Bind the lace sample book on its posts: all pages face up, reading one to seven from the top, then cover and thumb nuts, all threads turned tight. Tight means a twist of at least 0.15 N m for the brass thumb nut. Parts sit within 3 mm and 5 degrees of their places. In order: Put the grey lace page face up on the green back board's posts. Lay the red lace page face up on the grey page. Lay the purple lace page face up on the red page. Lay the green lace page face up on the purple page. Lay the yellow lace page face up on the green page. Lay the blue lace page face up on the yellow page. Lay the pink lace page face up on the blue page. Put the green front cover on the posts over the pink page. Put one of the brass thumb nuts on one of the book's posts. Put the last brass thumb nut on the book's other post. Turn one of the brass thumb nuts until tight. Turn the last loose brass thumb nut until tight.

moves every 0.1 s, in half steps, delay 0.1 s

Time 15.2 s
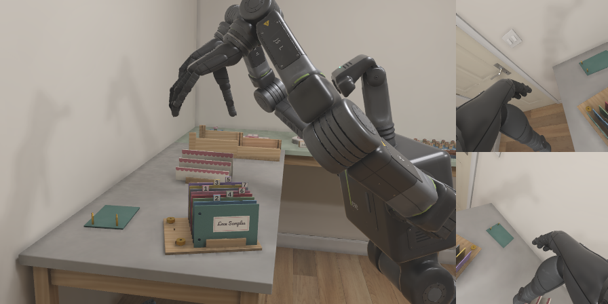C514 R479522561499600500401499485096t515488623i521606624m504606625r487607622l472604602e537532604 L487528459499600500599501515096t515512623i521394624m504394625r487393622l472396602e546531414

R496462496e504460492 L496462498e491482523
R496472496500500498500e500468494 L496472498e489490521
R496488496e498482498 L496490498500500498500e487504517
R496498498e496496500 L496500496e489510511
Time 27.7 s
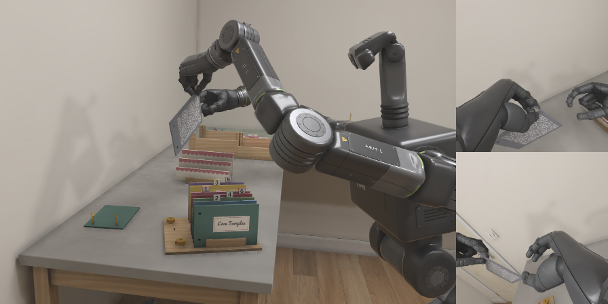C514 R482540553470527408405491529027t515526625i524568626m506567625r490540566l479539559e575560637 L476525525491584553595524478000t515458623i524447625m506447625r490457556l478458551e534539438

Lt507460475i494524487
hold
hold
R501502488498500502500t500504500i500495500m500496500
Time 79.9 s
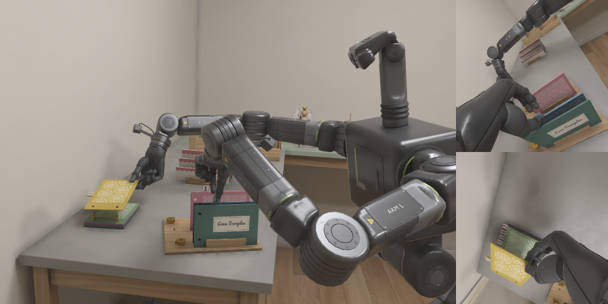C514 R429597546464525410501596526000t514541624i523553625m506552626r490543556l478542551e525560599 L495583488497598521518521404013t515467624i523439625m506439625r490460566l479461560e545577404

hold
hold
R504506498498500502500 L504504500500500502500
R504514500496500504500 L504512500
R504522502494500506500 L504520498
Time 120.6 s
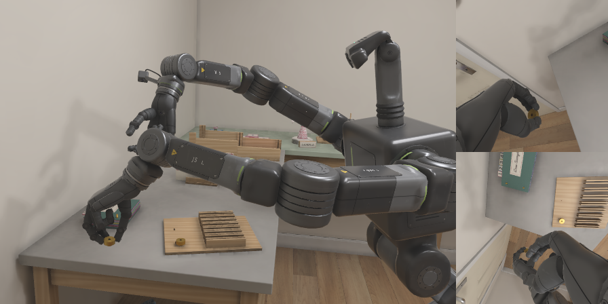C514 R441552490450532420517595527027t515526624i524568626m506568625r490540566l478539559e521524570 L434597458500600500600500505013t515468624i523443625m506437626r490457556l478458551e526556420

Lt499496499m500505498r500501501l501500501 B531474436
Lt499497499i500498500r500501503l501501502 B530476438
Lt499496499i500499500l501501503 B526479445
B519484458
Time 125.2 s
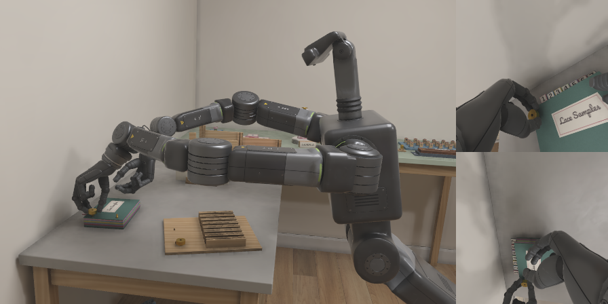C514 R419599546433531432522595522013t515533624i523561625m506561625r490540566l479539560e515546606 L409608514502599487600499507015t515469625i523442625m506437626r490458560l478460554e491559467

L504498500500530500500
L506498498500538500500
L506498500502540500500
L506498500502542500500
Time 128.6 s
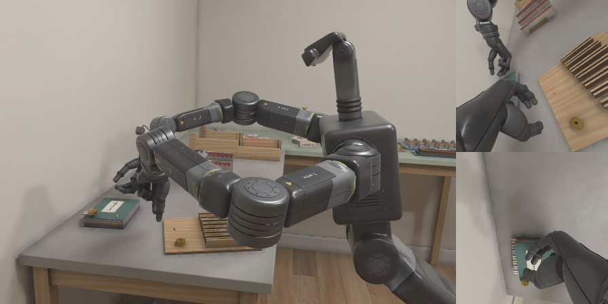C514 R419599546433531432522595522013t515533624i523561625m506561625r490540566l479539560e515546606 L464600488497600499514499401032t515477625i523430625m506429625r490459565l479461559e518565409

L567524472502522494500
L539532484502514496500
L518534493
L506526498500502498500
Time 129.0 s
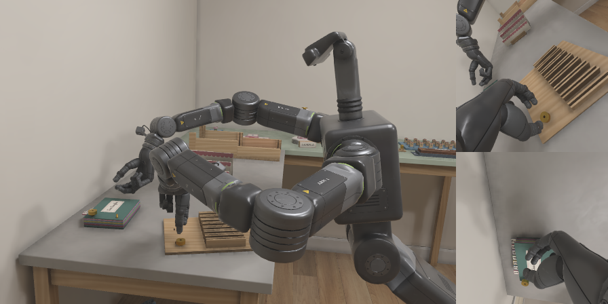C514 R419599546433531432522595522013t515533624i523561625m506561625r490540566l479539560e515547606 L473606484499600500503500400032t515476625i523430625m506429625r490459566l479461559e524568404

L504516502
hold
hold
hold
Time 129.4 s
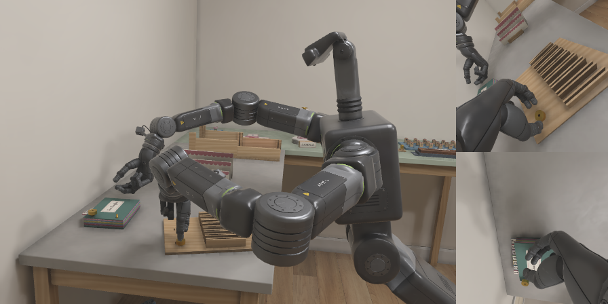C514 R419599546433531432522595522013t515533624i523561625m506561625r490540566l479539560e515546606 L473608484500600500503500400032t515476625i523430625m506429625r490459566l479461559e524569404

hold
L500502500
L500510500
L500518500
L500522502
L502518502
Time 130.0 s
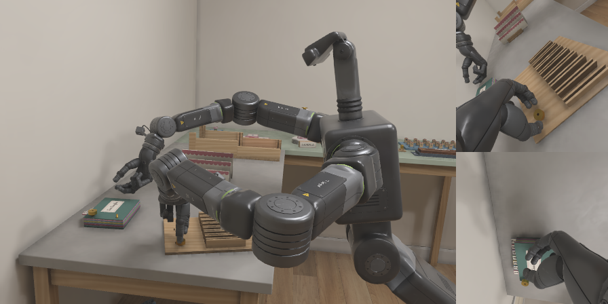C514 R419599546433531432522595522013t515533624i523561625m506561625r490540566l479539560e515546606 L473611484500600500503500400032t515476625i523430625m506429625r490459566l479461559e524570404

L502512502
L502504500
hold
hold
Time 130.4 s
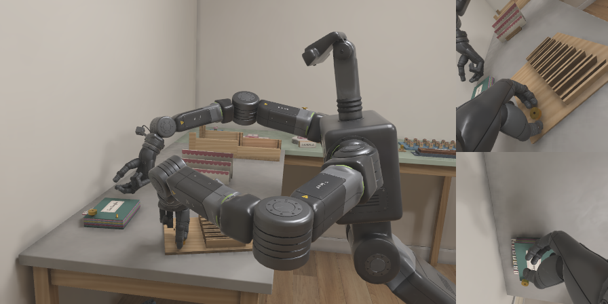C514 R419599546433531432522595522013t515533624i523561625m506561625r490540566l479539560e515546606 L473614484500600500503500400032t515476625i523430625m506429625r490459566l479461559e524570404

L502498502
hold
Lt500494500i500504500m500505500
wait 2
Lt500495500i500504500m500505500
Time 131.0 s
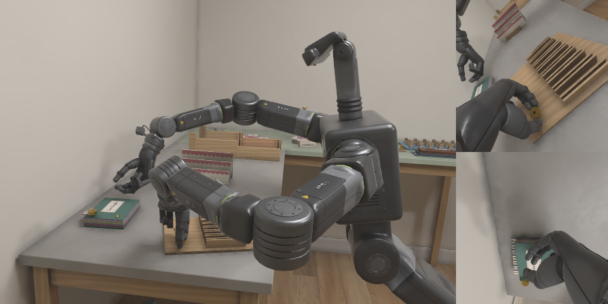C514 R419599546433531432522595522013t515533624i523561625m506561625r490540566l479539560e515546606 L473614484500600500503500400022t515471625i523434625m506434625r490459566l479461559e524570404

Li500504500m500505500
Li500504500
Lt500491497i500502499m500503498
Lt502475490i499509497m499510495r500500498l500499498
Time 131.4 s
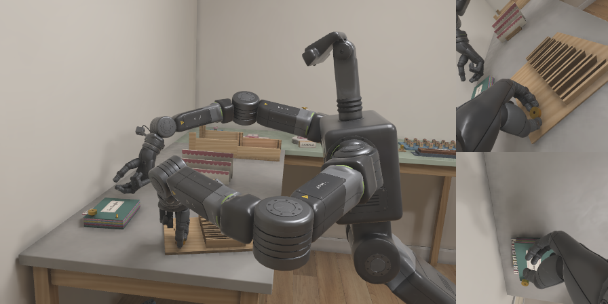C514 R419599546433531432522595522013t515533624i523561625m506561625r490540566l479539560e515546606 L473614484500600500503500400018t515470625i524437625m507437626r490459566l479461559e524570404

Lt504465484i498514495m499515493r500500497l501500497
Lt503469486i498515495m499516493
Lt503469486i497516494m499517492r500500497l501499497
Lt503471487i497517494r499500497l501500498
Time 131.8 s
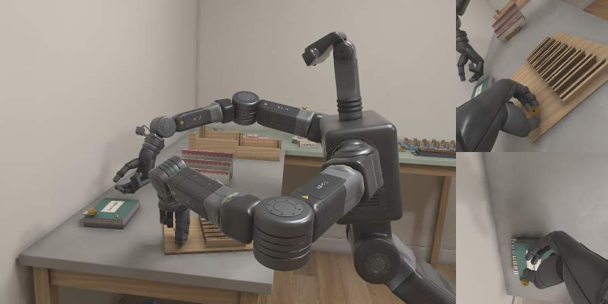C514 R419599546433531432522595522013t515533624i523561625m506561625r490540566l479539560e515546606 L473614484500600500503500400013t516465623i525436625m505438625r491460562l479461556e524570404

Lt503473487i497516494m500514493l500500498
Lt502475489i497515495m501511495r500500497l500500498
Lt501478491i497513495m501509496l500500498
L502496502t501480492i497512496r500499497l500499498
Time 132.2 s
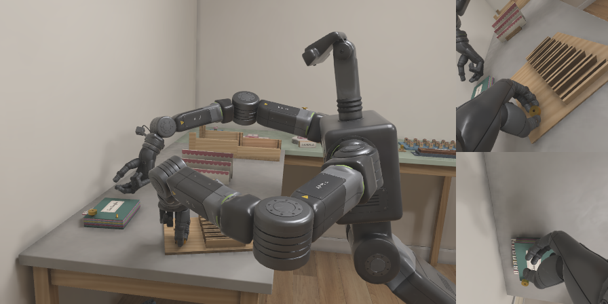C514 R419599546433531432522595522013t515533624i523561625m506561625r490540566l479539560e515546606 L473614484500600500503500400013t516465623i524436625m505438624r490460559l479460554e524570404

L502486502t501481493m500509496l500499498
L502470502t501482493i498511496m500508496
L496454504498496500500r500499499l500499499e490482505
L487440511498488500500r500499499l500499499e484476509
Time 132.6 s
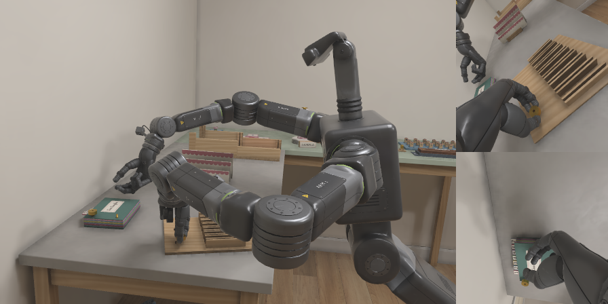C514 R419599546433531432522595522013t515533624i523561625m506561625r490540566l479539560e515547606 L472609484500600500503500400014t515466623i525436625m505438624r490459557l478459552e523569405

L467440522500472500500t502478492i497513496m500510496
L444454535500454500500t503473488i497516494m500513494r499499499
L425474548500436500500t503472487m500514494
L409488559500422500500t503472488
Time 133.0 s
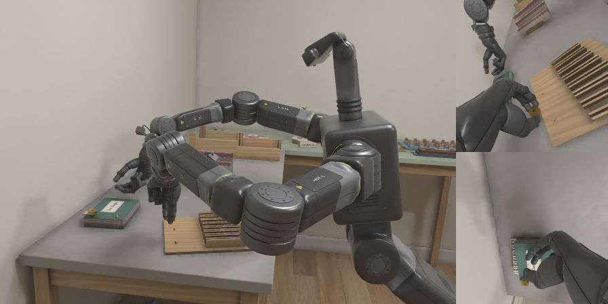C514 R419599546433531432522595522013t515533624i523561625m506561625r490540566l479539560e515547606 L462600490500600499533499406013t515465623i525437625m505438624r490458556l478458551e517565410

L399496564500416500500t503473488i496516494m500513494
L396496566500414502500e436482578
L397498564500414502500t503475490i496515495m501512495e437480590
L405502559500420502500e441484597
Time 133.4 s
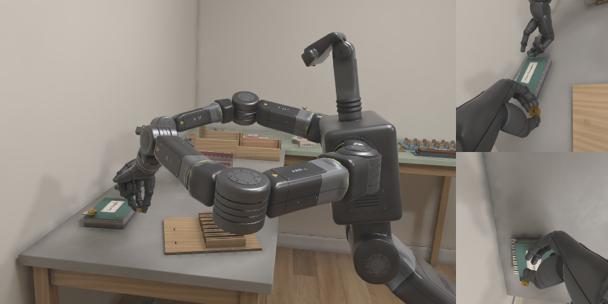C514 R419599546433531432522595522013t515533624i523561625m506561625r490540566l479539560e515546606 L440600503502600500581499441013t515465623i524436625m505438624r489458556l478458551e504562425

L421510551500432502500t503477490i498515495m501511495e451492593
L442518537500450502500t502478491i498514495m500510496
L465520522498468502500t502479492i498513495m500509496
L484518509498484502500t502480492
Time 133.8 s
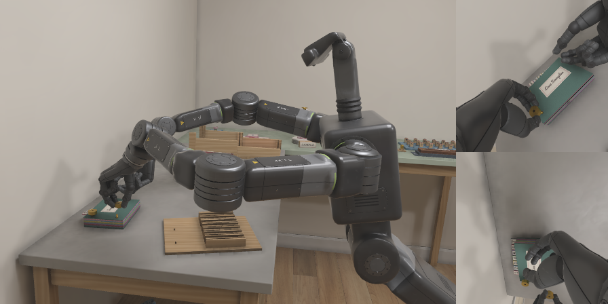C514 R419600546433531432522595522013t515533624i523561625m506561625r490540566l479539560e515546606 L427603511501600500597499475014t515466624i524437625m506438625r489458556l478458551e497561440

L498512502t502481493i497512496
Lt502480493
Lt503478492i497513496m500510496
hold
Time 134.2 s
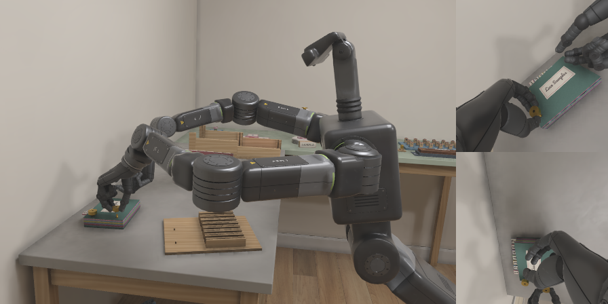C514 R419599546433531432522595522013t515533624i523561625m506561625r490540566l479539560e515546606 L426605511501600500597499477014t515466624i524437625m506438624r489458556l478458551e496562441

hold
hold
L504502500t502480492m500509496
L504504498t502481493i497512496
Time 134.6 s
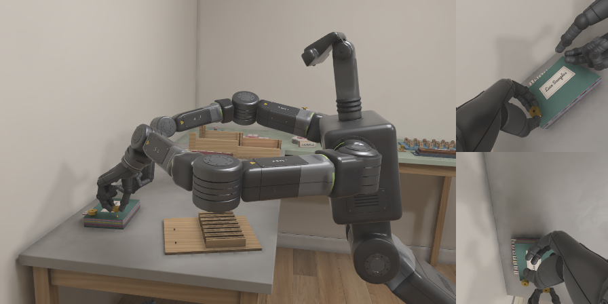C514 R419599546433531432522595522013t515533624i523561625m506561625r490540566l479539560e515546606 L426605511501600500597499477014t515466624i524436625m506438625r489458556l478458551e496562441

L504506498m500508497
L504506500
L504508500i498513495m500509496
L502508500t502480492
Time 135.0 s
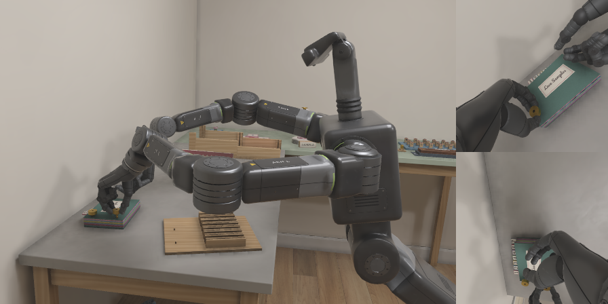C514 R419599546433531432522595522013t515533624i523561625m506561625r490540566l479539560e515546606 L427607511501600500597499477014t515466624i524436625m506438625r489458556l478458551e497563440

L502506500
L502504502500510500500t502479492i497513495
L502500502500524500500t503476490i497514495m500510496
L502498500500536500500t503473489i497515495m500511496
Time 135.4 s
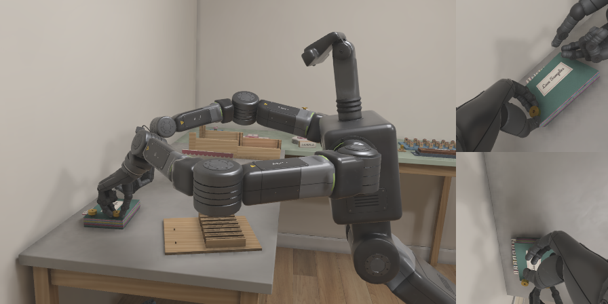C514 R419599546433531432522595522013t515533624i523561625m506561625r490540566l479539560e515546606 L427608511501600500595499470014t515467624i524437624m506438624r489458556l478458551e497564439

L502498500500542500500t504472488i497516494m500512495
L502498500500542500500
L500498502500540500500t503473488m500511495
L502498502500540500500t502475490i498515495m500510496
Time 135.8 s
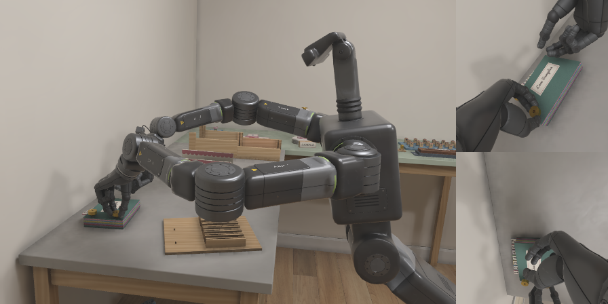C514 R419599546433531432522595522013t515533624i523561625m506561625r490540566l479539560e515546606 L426608511501600500582499443014t516467624i523437625m506439624r489458556l478458551e498566437

L502498502500542500500t502475490m500509496
L502498502500542500500t502476490i498514495e497504510
L502498502500542500500t501478491i497513495m500508496
L502498502500542502500t501479492i497512496m500507497
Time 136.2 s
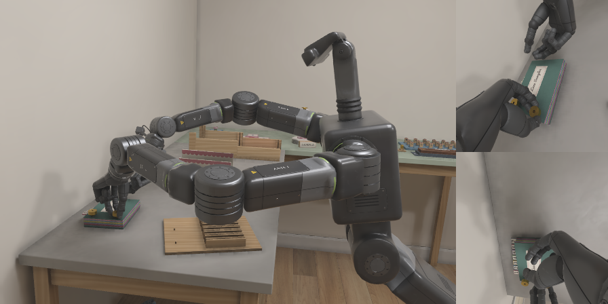C514 R419599546433531432522595522013t515533624i523561625m506561625r490540566l479539560e515546606 L426608511501600500562499422014t516467624i524437625m506439624r489458556l478458551e497567439

L502498502500542502500t501480492
L502498502500532500500
L502498502500516500500t502479492
Lt502477491i498513495m500508497
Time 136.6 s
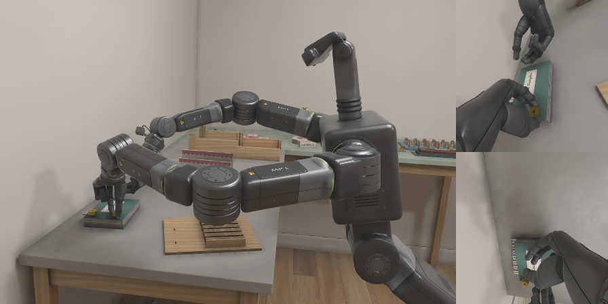C514 R419599546433531432522595522013t515533624i523561625m506561625r490540566l479539560e515546606 L426608511501600500544500410014t515467624i523437625m506439624r489458556l478458551e496568442

Lt502474490i498514495m500509496
Lt502474489
Lt502480493i498511496m500507497
R502498496 L502498502498502500500t501493498i499504499m500503499
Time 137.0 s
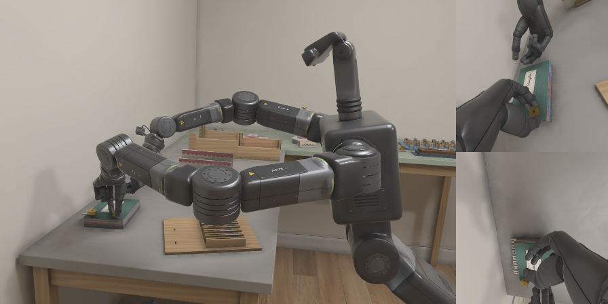C514 R419599546433531432522595522013t515533624i523561625m506561625r490540566l479539560e515546606 L426608511500600500544500410014t515467624i524437624m505439624r489458556l478458551e496568442

R501498488 Lt500501500i500499500m500499500
R499498478 L502498502500492500500t500501500i500498500
R498498468502498500500 L502498500500476500500t500501500i500498500m500498500
R498500462 L502498500500458500500t500502500i500497500m500497500
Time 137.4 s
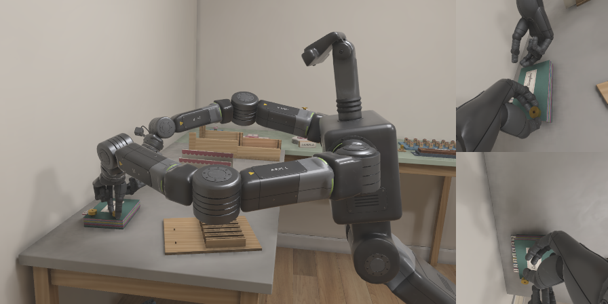C514 R418600541434531432522595522013t515533624i523561625m506561625r490540566l479539560e514547602 L426608511501600500550499413018t515469624i524435625m505437624r489458556l478458551e496568441

R500502460 L502496502500442500500t500507500i499494500m500493500r500501501l500501501
R500504466 L502496502500428500500t500508500i499493501m501494501r501503503e503476488
R499504476 L504496504500422500500t500506500i500495501m501495501r500502506l501502505
R501504488 L502496504500424500500t500502500i500499501r500501505l501501504
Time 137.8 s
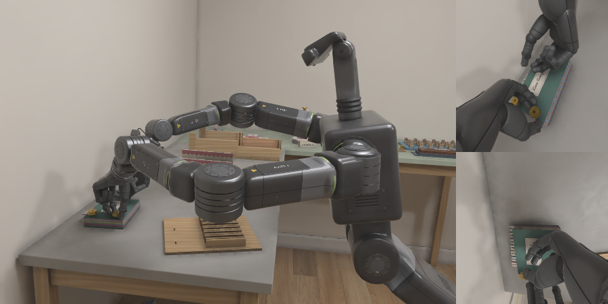C514 R417601534434531432522595523013t515533624i523561625m506561625r490540566l479539560e512548596 L426608511501600500584499445032t515477624i523428625m506431625r490460559l478460553e498564438

R502504496 L502496504500432500500i500502500l501502504
R502502500 L500496504500448500500i500502500r500500502l500500504
R502500502500498500500 L502496502500466500500r500500502l500500504
L502498500498484500500r500500502
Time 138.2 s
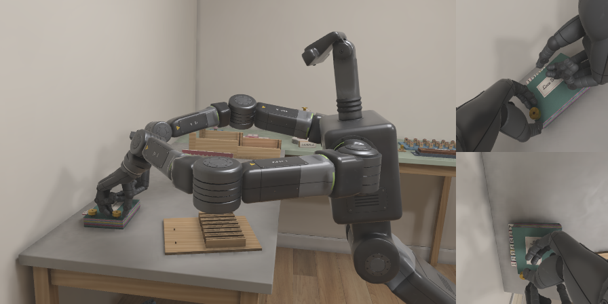C514 R417602533434531432522595523013t515533624i523561625m506561625r490540566l479539560e512548596 L426608511501600500598499481032t515477624i524430626m506430625r490460563l478461558e496563441

Lr500500502
R504496500 L504498502500500500500r500500502
hold
hold
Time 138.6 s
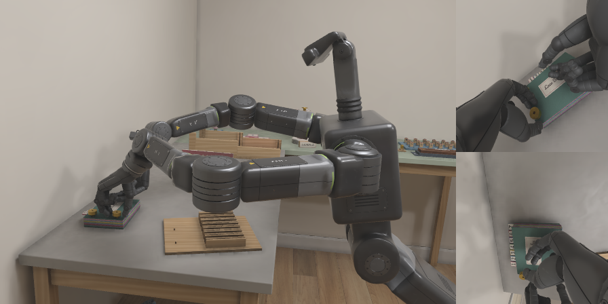C514 R417602533434531431522595523013t515533624i523561625m506561625r490540566l479539560e512548596 L426608511501600500598499483032t515477624i524430626m506430625r490460566l478461560e496563442

hold
R502498502
R502502502
R504508502
R504512500
R502514502
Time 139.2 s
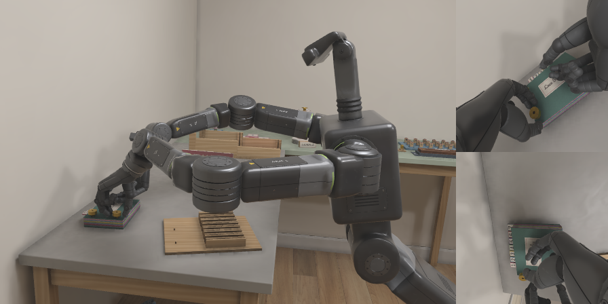C514 R417603533434531431521595523013t515533624i523561625m506560625r490540566l479539560e512549596 L426608511501600500598499483032t515477624i524430626m506430625r490460566l478461560e496563442

R502516502
R502518500m500503501 L500498502
R502520500m500506501
R502520500m500509502
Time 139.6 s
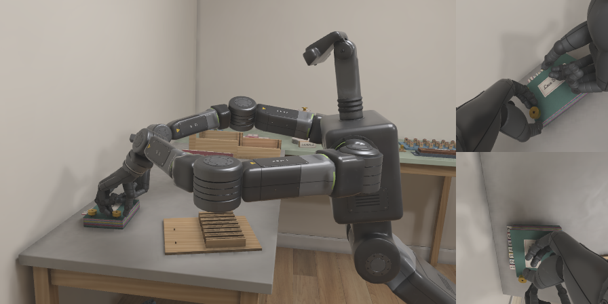C514 R417604534434532432522595523010t515533624i523561625m506554624r490540566l479539560e512550595 L426608511501600500598499483032t515477624i524430626m506430625r490460566l478461560e496563442

R502520498m501511502
Rm501513503
Rm501515503
Rm501516504
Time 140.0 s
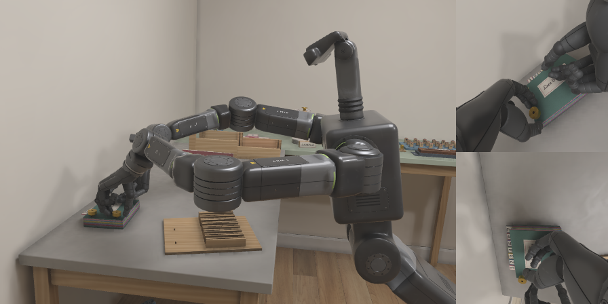C514 R417604534434533432522595524009t515533624i523561625m506553623r490540566l479539560e511550595 L426608511501600500598499483032t515477624i524430626m506430625r490460566l478461560e496563442

Rm501518504
R504522500m501519504 L496498508t500499500i500501500
R504524500m501519504 L489498521500498502500t501488497i499507498m500505498r500500499l501500499
Rm501519503 L485500517t500498500i500503500m500502500r500500501l501500500
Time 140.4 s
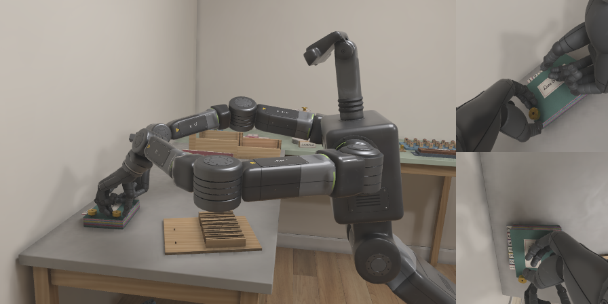C514 R417604533434533432522595524011t515533624i523561625m506556624r490540566l479539560e511550595 L425608513501600500599499483028t515475624i524432625m506431625r490460566l478461560e495563444

Rm501520503 L486500495t501490498i500505499m500505499r500499500l501500499
Rm501521503 L488498473t502476492i499510497m499510497r500499498l500500498
L492498462t503461484i498517494m499516493r500500497e509494473
Rm500521503 L504498460t499467487i498512496m499511495r500500497l500500497
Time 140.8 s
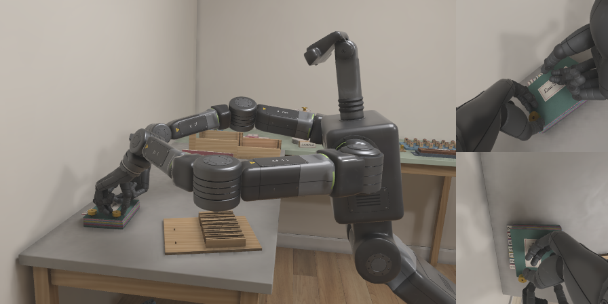C514 R417603533434532432522595523012t515533624i523561625m506558625r490540566l479539560e511551594 L424609511501600500599499483012t523467623i523441623m506440622r490459564l479461558e496563443

Rm500522503 L520496463t491507502i501491503m501492504r500500502l500500502
L529496474t488512503i500492502m501491504r500500502l500500502
R506526504m501523503 L526500495t485516504i500496501m502493503l500500502
L519502525t495507501m501497500r500500501l500500501
